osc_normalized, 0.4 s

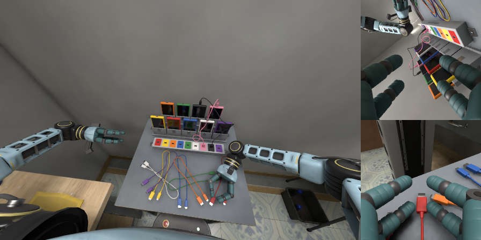R 245 -122 40, -83 44 -34, 47 88 0, 16, tips 19 -18 129, 19 14 128, -19 15 128, -19 -15 128. L 406 333 151, 11 -97 -21, 58 23 -78, 43, tips 19 30 131, 19 -29 131, -19 -30 131, -19 30 131. Base. Camera 131 11 620, 66 8 -75, 13 -99 0

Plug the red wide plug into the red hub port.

[0.000, 0.000, 0.000, 0.000, 0.000, 0.000, 0.82, 0.000, 0.058, -0.019, 0.000, -0.079, -0.028, 0.000, -0.082, -0.028, 0.000, 0.082, -0.028, 0.000, 0.000, 0.000, 0.000, 0.000, 0.000, 0.23, 0.000, 0.000, 0.000, 0.000, 0.000, 0.000, 0.000, 0.000, 0.000, 0.000, 0.000, 0.000, 0.000, 0.000, 0.000]
